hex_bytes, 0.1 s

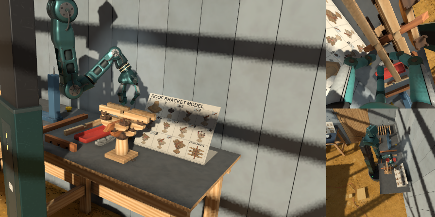R -150 429 1505, 2 100 -8, -100 2 4, 35, tips 0 -21 152, 28 16 152, -20 12 152. Base. Camera 696, 2 29 96, 100 -7 0

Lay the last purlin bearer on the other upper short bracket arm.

8068047E1800800800C34800800800800800800800800800800800800
